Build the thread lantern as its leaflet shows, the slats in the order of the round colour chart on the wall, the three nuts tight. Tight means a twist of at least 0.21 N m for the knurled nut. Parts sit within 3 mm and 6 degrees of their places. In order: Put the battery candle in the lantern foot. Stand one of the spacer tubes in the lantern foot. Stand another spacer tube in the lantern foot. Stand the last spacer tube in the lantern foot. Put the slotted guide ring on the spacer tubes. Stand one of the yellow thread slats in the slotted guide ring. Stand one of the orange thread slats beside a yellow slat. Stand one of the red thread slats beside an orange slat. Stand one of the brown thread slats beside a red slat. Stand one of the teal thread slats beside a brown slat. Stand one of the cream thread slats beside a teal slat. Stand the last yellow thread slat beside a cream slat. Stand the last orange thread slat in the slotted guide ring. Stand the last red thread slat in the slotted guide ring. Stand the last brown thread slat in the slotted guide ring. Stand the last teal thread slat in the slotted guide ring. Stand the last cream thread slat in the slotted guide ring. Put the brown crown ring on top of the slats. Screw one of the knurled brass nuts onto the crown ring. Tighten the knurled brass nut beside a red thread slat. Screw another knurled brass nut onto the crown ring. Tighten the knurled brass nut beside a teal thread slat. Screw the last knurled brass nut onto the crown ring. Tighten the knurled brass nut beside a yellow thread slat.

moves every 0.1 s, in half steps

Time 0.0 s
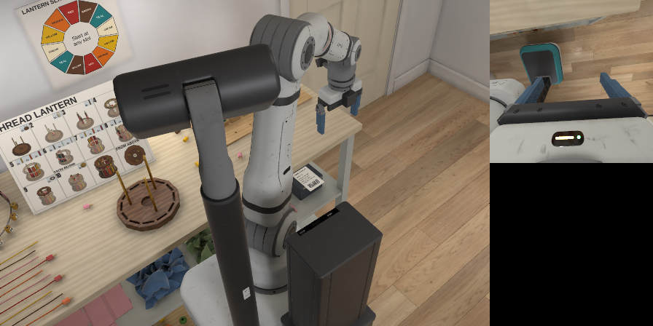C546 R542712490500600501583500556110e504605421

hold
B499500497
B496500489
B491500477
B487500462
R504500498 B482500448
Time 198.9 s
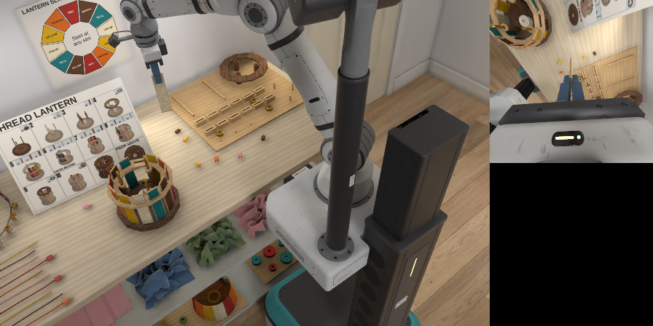C546 R414691521499600500469500595004e498617482

R434514403500514500500
R433518406500514500500
R434526408499514503500
R439538412499512503500
R446554422498510501500
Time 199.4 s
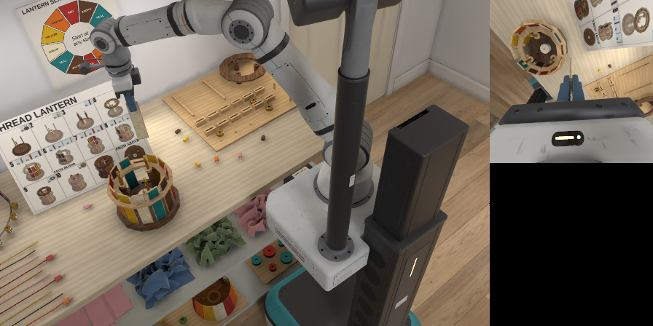C546 R398698498499600500480500598004e488621475

R458568436500506500500
R474564462
R490548485
R499524498498500501500
hold
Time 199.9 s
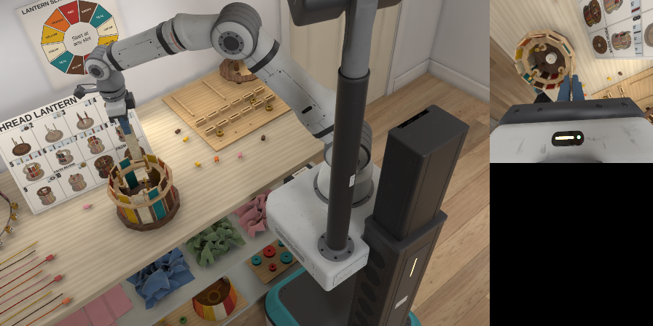C546 R394710492499600500482500598004e481626472

hold
hold
R500506500
R500514500
R500520500
R500524500
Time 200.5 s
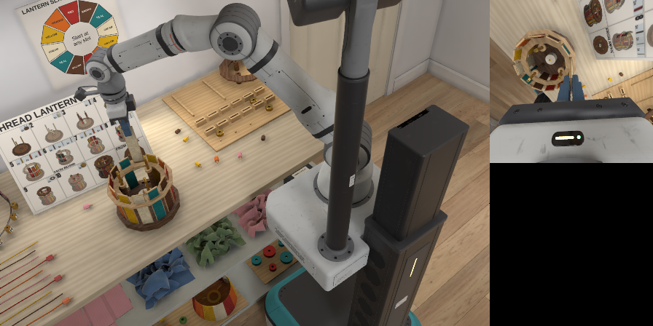C546 R393712492499600499482500598004e481626473

R502536499
R500552500
R499568498
R500580500
R502576499
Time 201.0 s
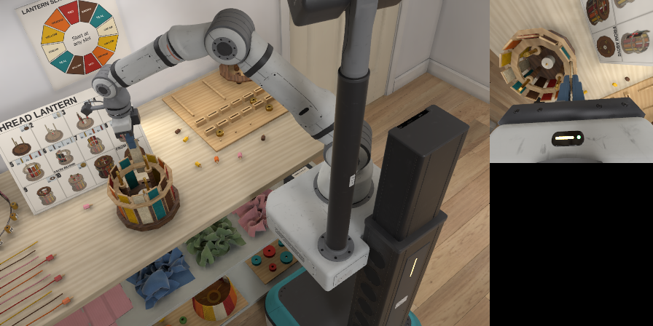C546 R393726492499600499482500598004e477630473

R502566499
R500548500
R500534500
R500524500
R500520500
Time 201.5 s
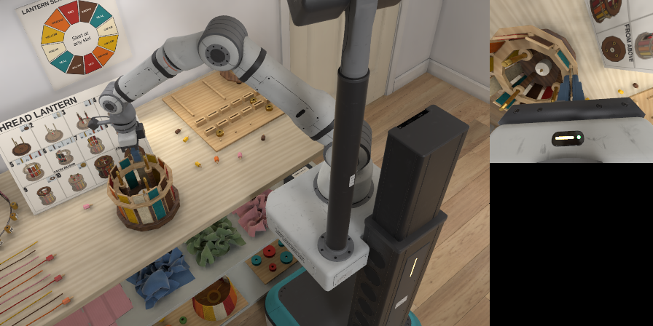C546 R393738492499600499483500598004e473634474

R500512500
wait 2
R500506500500500500540
R500506500500500500540
R500506500500500500540
R500506500500500500540
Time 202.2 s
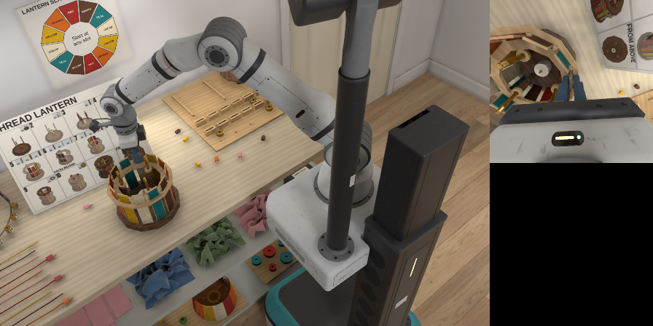C546 R393740492499600500483500598013e472635474

R500500500500500500534
hold
hold
hold
hold
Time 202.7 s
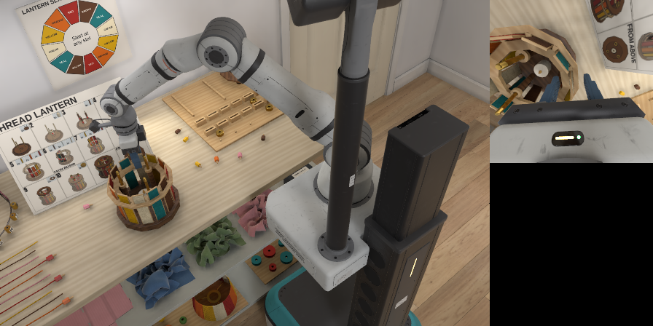C546 R393740492499600500483500598047e472635474

hold
R500490500
R503476501
R509454513
R523436535
R537432559
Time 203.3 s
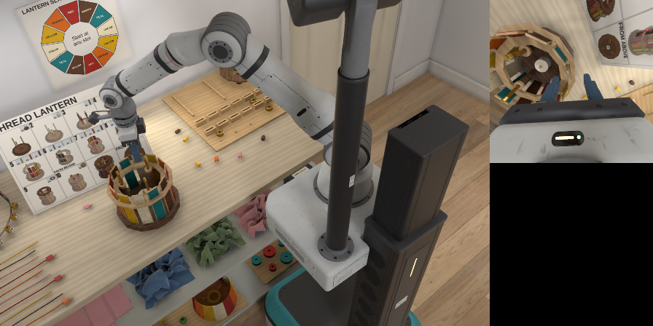C546 R395732494499600500482500598047e476631475

R551442577500502500500
R560458586
R563468591
R563476596500502500500
R563482596
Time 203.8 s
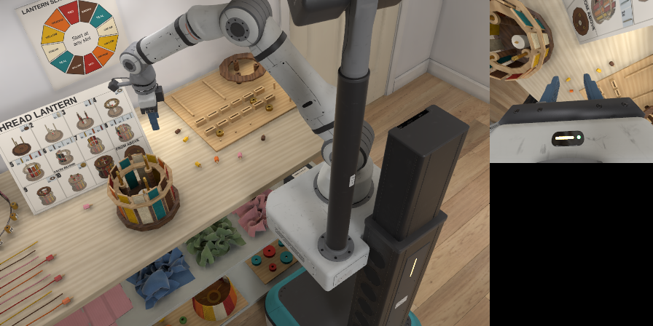C546 R409722516499600499484500599047e487624483

R563488596
R565490595
R563494596502502499500
R566496597
R564498598
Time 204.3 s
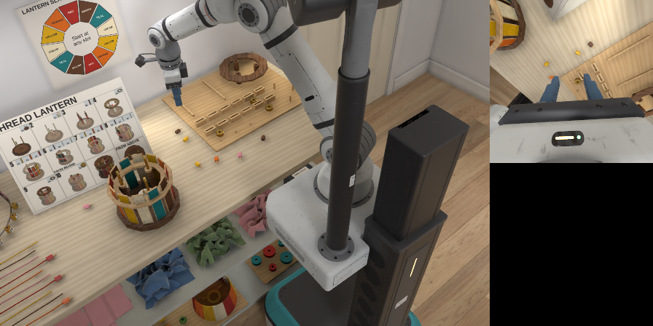C546 R425720540499600500485500599047e495622492

R563498596499502498500
R563500596
R565502595
R566504597
R565506595503502501500
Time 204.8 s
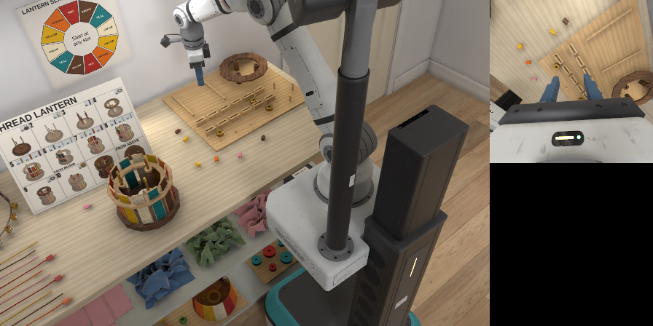C546 R441720564499600499486501599047e501624503

R563510596
R563512596502502499500
R563516596
R562522594500502500500
R561528592
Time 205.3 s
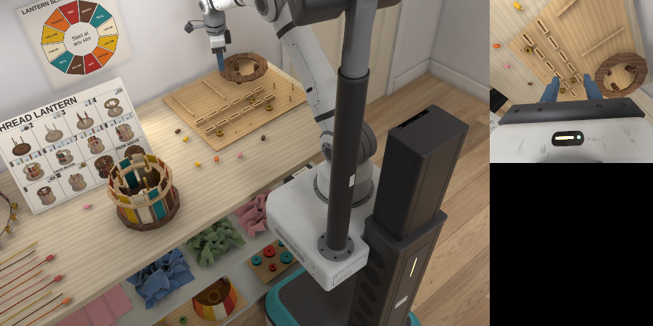C546 R457723588499600500487500599047e506631517

R562534589500502500500
R558546587502502499500
R554558582
R545574569
R536586551
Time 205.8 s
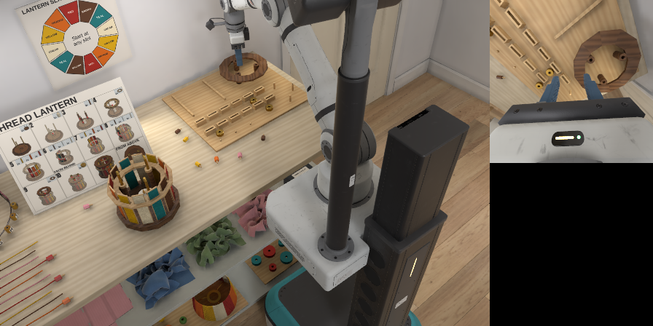C546 R471736609499600500488500599047e509644531

R523582531
R510562515
R502536504
R500516500
hold
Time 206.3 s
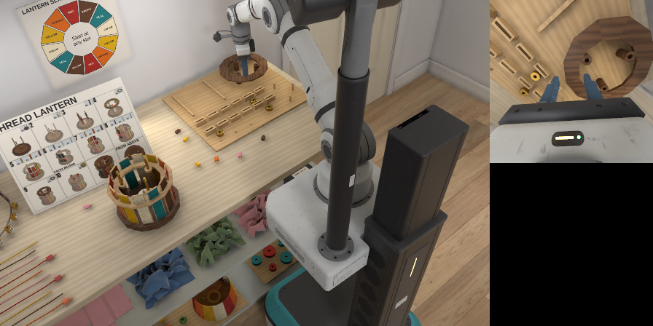C546 R474750614499600500488500599047e509652537

hold
R500514500
R500528500
R500544500
R500548500
